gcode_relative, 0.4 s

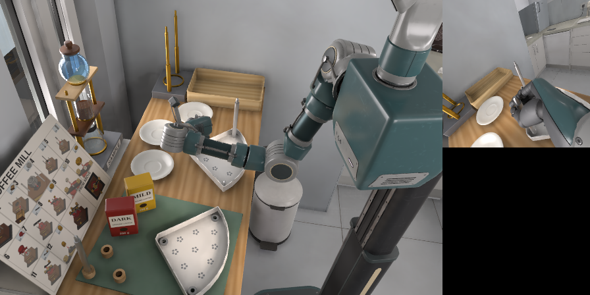R 396 -450 156, 14 -82 -55, -99 -16 0, 0, tips 15 40 121, 23 51 126, 5 50 124, -13 60 122, -28 49 109. Base. Camera 463 564 993, -12 -72 -69, -99 11 5

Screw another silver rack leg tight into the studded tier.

G91 G1 X0.0 Y-0.4 Z-0.4 A0.0 B0.0 C0.0 S13.1
M100 (thumb) -0.1 -10.6 2.2
M100 (index) -0.8 12.5 0.0
M100 (middle) 1.2 12.8 -0.1
M100 (ring) -0.1 9.4 0.2
M100 (little) -1.0 13.7 -0.1
